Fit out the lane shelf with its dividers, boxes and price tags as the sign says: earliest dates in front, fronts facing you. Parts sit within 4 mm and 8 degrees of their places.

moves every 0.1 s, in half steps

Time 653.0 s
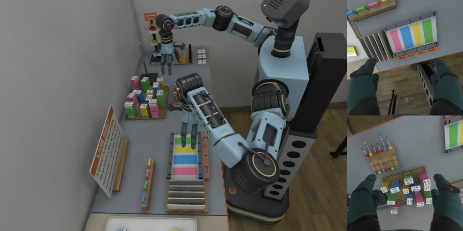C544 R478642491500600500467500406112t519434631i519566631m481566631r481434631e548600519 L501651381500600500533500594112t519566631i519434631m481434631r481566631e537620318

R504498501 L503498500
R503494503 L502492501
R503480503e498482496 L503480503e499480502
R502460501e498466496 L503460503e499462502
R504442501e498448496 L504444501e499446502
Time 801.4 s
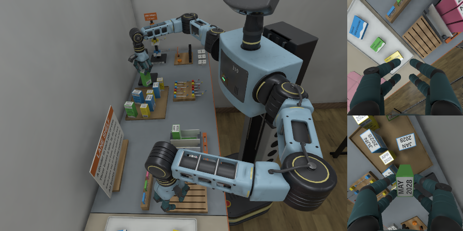C544 R435664521498600500423498564031t519476630i519523630m481523630r481477630e509610544 L481659320500600500575499567017t519516631i519484631m481483631r481516631e555605302

R566464386497578503500
R573480378496584505500
R575488372496588505500
R577490371493588505500
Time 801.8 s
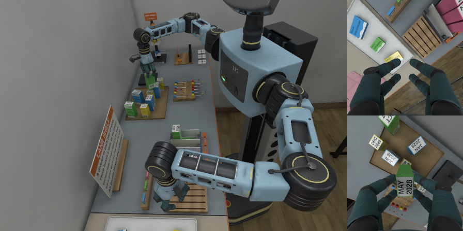C544 R444659505495600501452497588031t519476630i519523630m481523630r481477630e511610545 L481659320500600500575499567017t519516631i519484631m481483631r481516631e555605302

R578492369493590505500
R578492369492590503500
R578492369492590503500
R577492371492588503500e436480467 Le499500502
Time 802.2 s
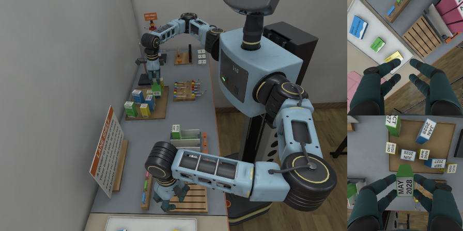C544 R457658482492600501505499600031t519476630i519523630m481523630r481477630e506609543 L481659320500600500575499567017t519516631i519484631m481483631r481516631e555605302

R577492371490588505500e426472455
R578492372490588505500
R578492372490588505500
R578492372489588504500
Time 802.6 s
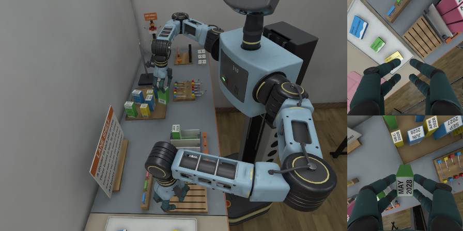C544 R468657462489599501550504586031t519476630i519523630m481523630r481477630e494605535 L481659320500600500575500567017t519516631i519484631m481483631r481516631e555605302

R577492371489588504500
R578494369488590505500
R579494370488590505500e411460355
R579496370485588505500e427456345
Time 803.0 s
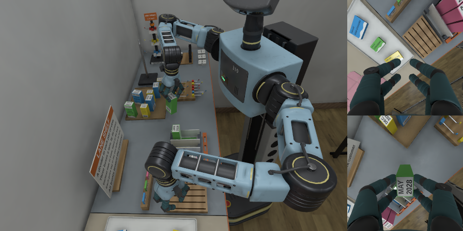C544 R479655442486599502584511553031t519476630i519523630m481523630r481477630e478599516 L481659320500600500575500567017t519516631i519484631m481483631r481516631e555605302

R578498372485586505500
R572504382486580504500
R564512397487572502500
R549518424489552501500
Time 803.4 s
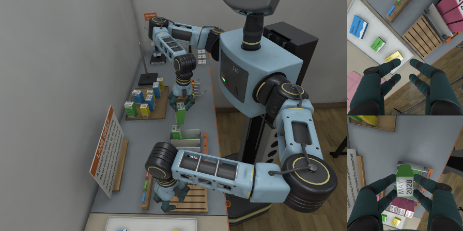C544 R489655424484599502598516515031t519476630i519523630m481523630r481477630e470593492 L481659320500600500575499567017t519516631i519484631m481483631r481516631e555605302

R533520452492534501500
R518514476494518500500
hold
R504502498
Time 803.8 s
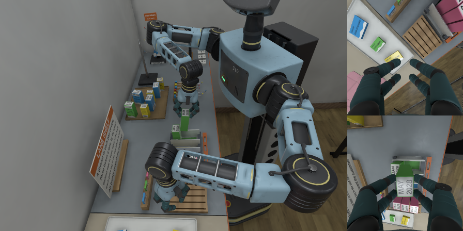C544 R494658416483599501598517495031t519476630i519523630m481523630r481477630e469594483 L481659320500600500575499567017t519516631i519484631m481483631r481516631e555605302

hold
hold
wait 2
R502500504
R500500506
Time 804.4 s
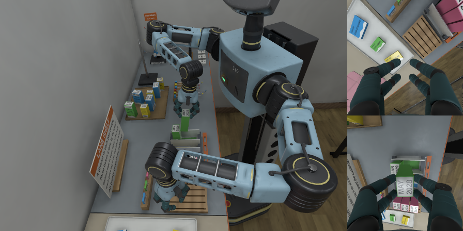C544 R494659416484599501599516495031t519476630i519523630m481523630r481477630e469594483 L481659320500600500575499567017t519516631i519484631m481483631r481516631e555605302

hold
hold
hold
R503504503
R505510504499500502500
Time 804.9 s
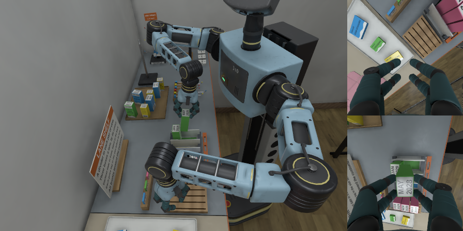C544 R494659416484599501599516495031t519476630i519523630m481523630r481477630e469594483 L481659320500600500575499567017t519516631i519484631m481483631r481516631e555605302

R505530504
R505550504499502504500
R505572504
R503584503
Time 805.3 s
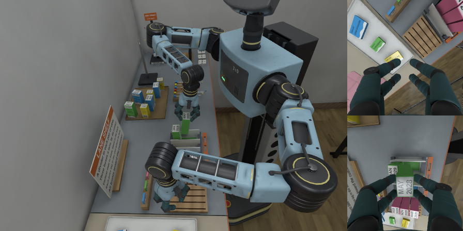C544 R495664416482598501598518494031t519476630i519523630m481523630r481477630e468597482 L481659320500600500575499567017t519516631i519484631m481483631r481516631e555605302

R503586503
R502582504
R502568504
R502552504
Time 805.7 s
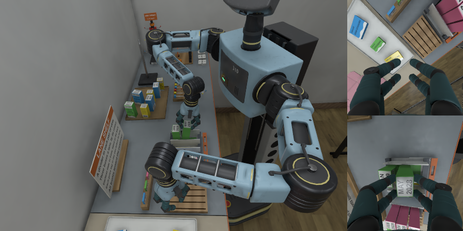C544 R495679416482598501598518494031t519476630i519523630m481523630r481477630e467604479 L481659320500600500575499567017t519516631i519484631m481483631r481516631e555605302

R503534503
R502522501
R502512501
hold
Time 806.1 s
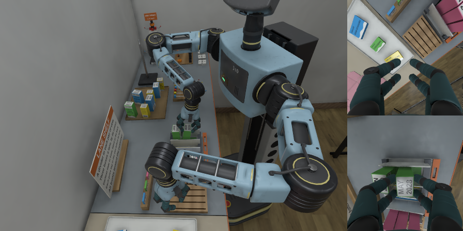C544 R495684416482598501598518494031t519476630i519523630m481523630r481477630e467606478 L481659320500600500575499567017t519516631i519484631m481483631r481516631e555605302

hold
hold
Rt500505499i500492498m500492498r500509498
Rt500502500i500497500m500497500r500503500
Rt500499500i500501500m500501500r500499500
Rt500497500i500503500m500503500r500497500
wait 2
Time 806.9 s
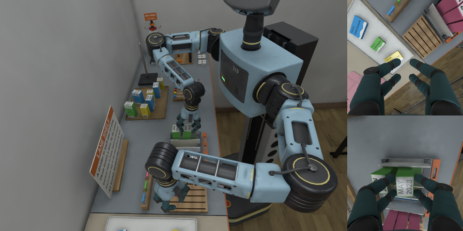C544 R495684416482598501598518494036t519473630i519526630m481526631r481474631e467606478 L481659320500600500575499567017t519516631i519484631m481483631r481516631e555605302

R502498501
R502488501
R500476503i500501500m500501500r500499500e500480506
R492456509498504499500t500499500i500502500m500502500
